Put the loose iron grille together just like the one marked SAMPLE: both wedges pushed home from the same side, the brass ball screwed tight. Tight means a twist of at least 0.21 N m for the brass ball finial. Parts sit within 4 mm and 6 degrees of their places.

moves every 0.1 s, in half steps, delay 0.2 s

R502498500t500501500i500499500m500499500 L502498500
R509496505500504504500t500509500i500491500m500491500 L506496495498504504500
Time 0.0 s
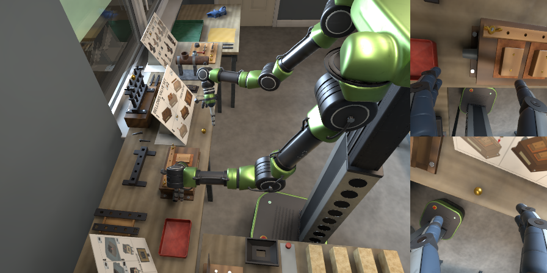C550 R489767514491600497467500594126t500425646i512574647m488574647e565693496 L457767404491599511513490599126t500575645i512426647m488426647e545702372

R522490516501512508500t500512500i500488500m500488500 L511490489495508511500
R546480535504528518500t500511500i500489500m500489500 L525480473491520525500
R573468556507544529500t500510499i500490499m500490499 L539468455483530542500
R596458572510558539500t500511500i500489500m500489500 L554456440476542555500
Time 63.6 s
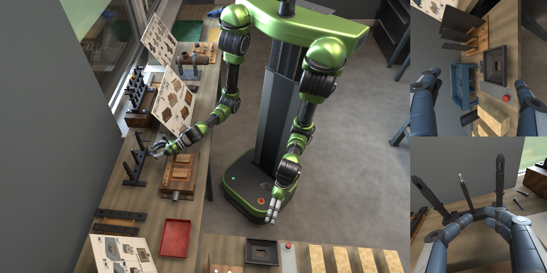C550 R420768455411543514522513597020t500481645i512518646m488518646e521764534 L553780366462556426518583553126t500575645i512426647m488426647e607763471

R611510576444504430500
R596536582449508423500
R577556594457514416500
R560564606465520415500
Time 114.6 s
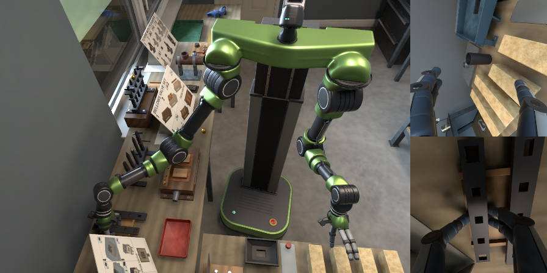C550 R377797364500600502513498599030t500476646i512523647m488523646e451735429 L618780331504556417489583555126t500575645i512426647m488426647e612763449

R502454502t500520492i500484494m500487495
R504442502t500529486i500476491m500479491
R507430505501492508500t500524487i500480492m500480492
R511422509504480520500t500491506i500506504m500505504
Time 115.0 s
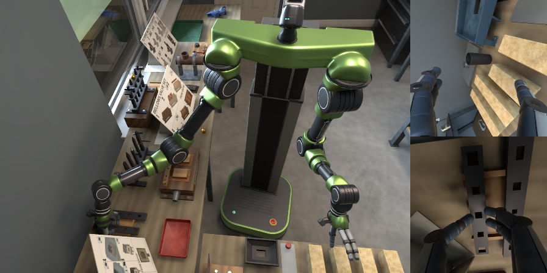C550 R377792364500600502513498599010t500488642i512514644m488516644e451736429 L618780331504556417489583555126t500575645i512426647m488426647e612763449

R520418514508462537500t500488510i500506506m500507506
R521436512508464535500m500505505
R515464508504476522500t500498503i500499502m500499502
Rt500503501i500496501m500496501
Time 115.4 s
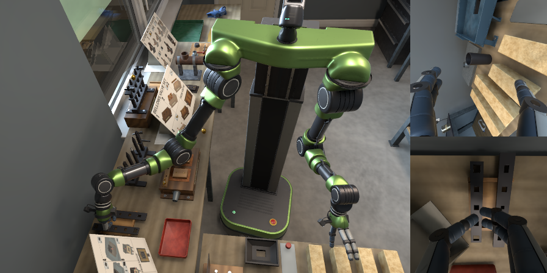C550 R378779366485599503498497600006t500489644i512511646m488513646e455739430 L618780331504556417489583555126t500575645i512426647m488426647e612763449

Rt500505500i500495500m500495500
R500500502t500505500i500494500m500495500
Rt500495500i500505500m500503500
R500502500500506496500t500485500i500515500m500513500
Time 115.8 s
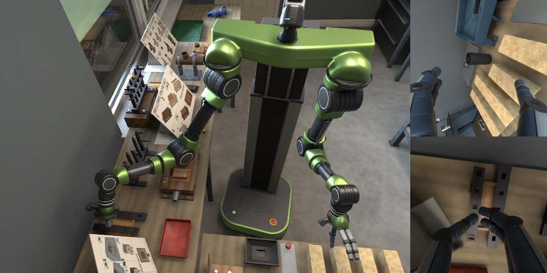C550 R379776366479598503492495600000t500491646i512508647m488509647e458742431 L618780331504556417489583555126t500575645i512426647m488426647e612763449

R498510498497510490500t500477500i500523500m500522500
R496514496497514488500t500481500i500520500m500519500
R496518496496514486500t500488500m500513500
R496518496498514486500
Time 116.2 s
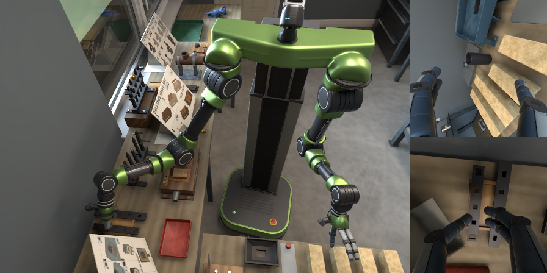C550 R379777366483598503495496600029t500476646i512522647m488522647e457741431 L618780331504556417489583555126t500575645i512426647m488426647e612763449

R496516498498514486500
R496514498496514486500
R496514498497514488500
R498516498497514488500
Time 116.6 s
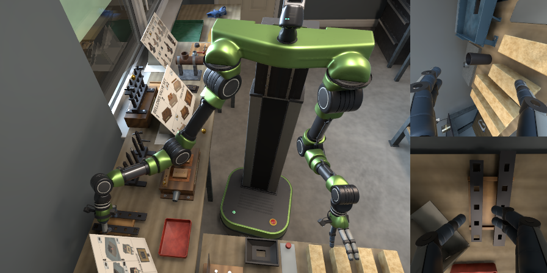C550 R378781365491600503504497600046t500468646i512531647m488531647e454739429 L618780331504556417489583555126t500575645i512426647m488426647e612763449

R498512498497512488500
R500508500499508492500
R500502500500504496500
hold
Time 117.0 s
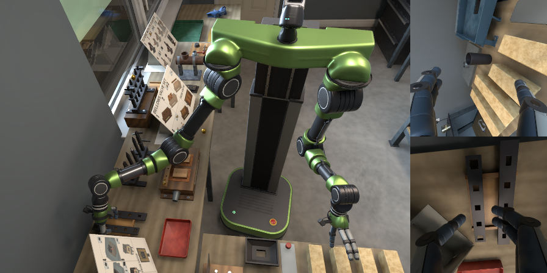C550 R377784365499600502512498599046t500468646i512531647m488531647e452736429 L618780331504556417489583555126t500575645i512426647m488426647e612763449

hold
R502498502
hold
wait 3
R502496502
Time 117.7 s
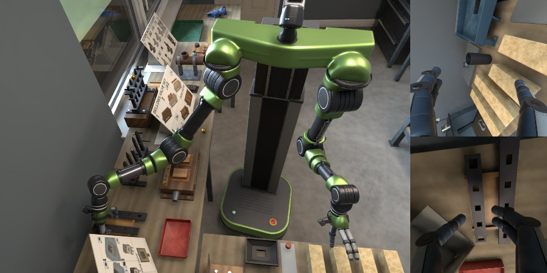C550 R377784365500600502513498599046t500468646i512531647m488531647e451735429 L618780331504556417489583555126t500575645i512426647m488426647e612763449

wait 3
R502506502
R502516502
R502534500
R502548500
R502552500
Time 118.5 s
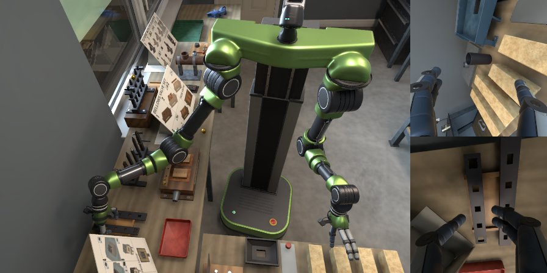C550 R377786365500600502513498599046t500468646i512531647m488531647e451736429 L618780331504556417489583555126t500575645i512426647m488426647e612763449

R502546500
R502532502
R502518502
hold
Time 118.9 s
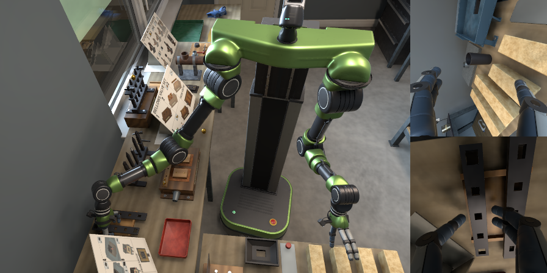C550 R377795365501600502513498599046t500468646i512531647m488531647e451735429 L618780331504556417489583555126t500575645i512426647m488426647e612763449

hold
R502498500
hold
R502498500
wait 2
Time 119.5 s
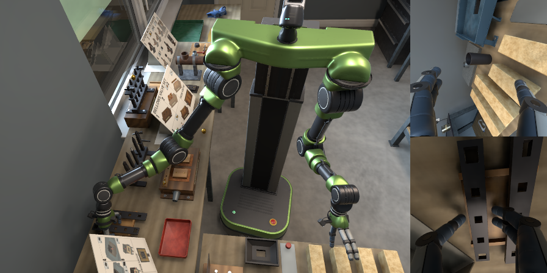C550 R377797365500600502513498599046t500468646i512531647m488531647e451735429 L618780331504556417489583555126t500575645i512426647m488426647e612763449

R502498502t500505500i500494500m500494500
hold
Rt500505500
Rt500505500i500494500m500494500
R502498500t500505500i500494500m500494500
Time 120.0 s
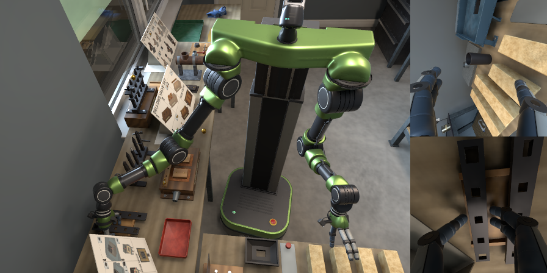C550 R377797365500600502513498599038t500472646i512527647m488527647e451735429 L618780331504556417489583555126t500575645i512426647m488426647e612763449

Rt500505500i500494500m500494500
R502494500t500503500i500497500m500494500
R502490502t500512496i500490497m500490497
R502482502t500525489i500480492m500481492
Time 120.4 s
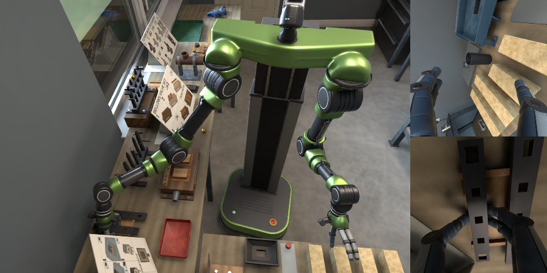C550 R377797364500600502513498599029t500476646i512522647m488522647e451735429 L618780331504556417489583555126t500575645i512426647m488426647e612763449

R502470502t500534481i500473487m500473487
R502452502t500533483i500473488
R504438502500498502500i500472488m500472488
R507422505501490510500
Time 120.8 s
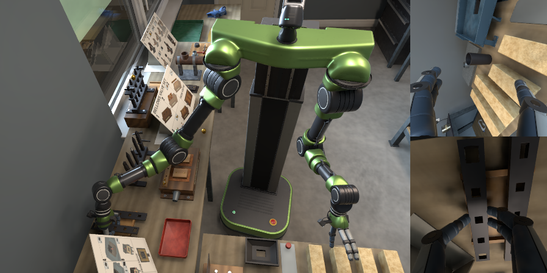C550 R377795365500600502513498599025t500479644i512521647m488521647e451736429 L618780331504556417489583555126t500575645i512426647m488426647e612763449

R513416509504480522500
R522414514508462537500
R530414517512446551500
R534418520517436561500
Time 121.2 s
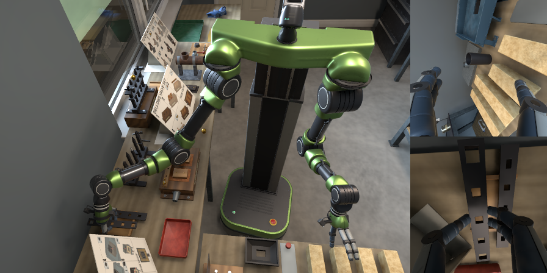C550 R377782365492600503505498600025t500479644i512521647m488521647e453738429 L618780331504556417489583555126t500575645i512426647m488426647e612763449

R538426520523432564500
R543438521531432563500
R547450523537434562500
R552464533541436562500
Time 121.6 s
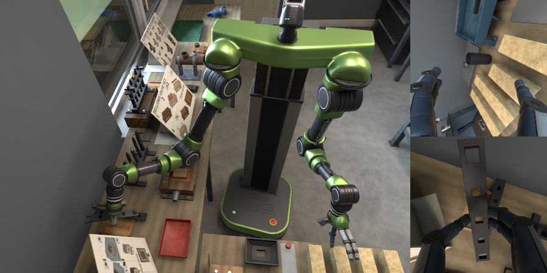C550 R382768369455589502470483594025t500479644i512521647m488521647e464747433 L618780331504556417489583555126t500575645i512426647m488426647e612763449

R555476542543436562500
R550488553541434558500
R543498558540428552500
R530502549541424542500
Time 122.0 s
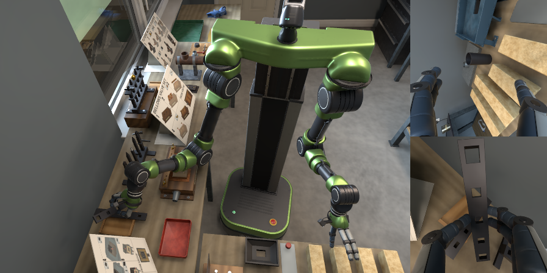C550 R390762374425566497451447569025t500479644i512521647m488521647e478755439 L618780331504556417489583555126t500575645i512426647m488426647e612763449

R516504538546422535500
R503500532554424532500
R496500535558428530500
R488496554555436524500
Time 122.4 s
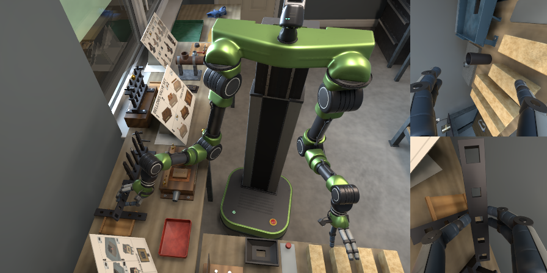C550 R394762382417548473446420526025t500479644i512521647m488521647e489761450 L618780331504556417489583555126t500575645i512426647m488426647e612763449

R482496574550446517500
R477494587537458510500
R477494585525468505500
R483494568514478502500
